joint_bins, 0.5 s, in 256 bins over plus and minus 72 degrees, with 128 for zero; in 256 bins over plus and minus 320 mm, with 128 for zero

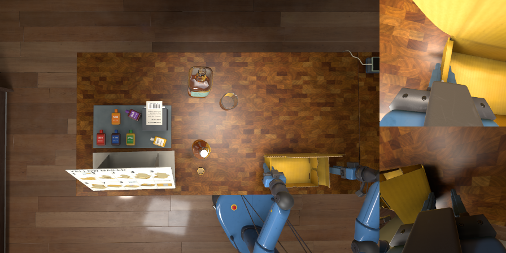R joints 8 13 92 22 -108 -4, 506 -197 63, -2 37 -93, 4 -93 -37, 40. L joints -19 -3 102 -11 -71 22, 512 113 25, 51 2 -86, 4 -100 0, 13. Torso joints 802. Base. Camera 691 519 1175, 2 -1 -100, 1 -100 1

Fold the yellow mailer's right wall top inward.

129 127 122 162 131 133 109 128 128 128 128 128 128 22 128 128 128 128
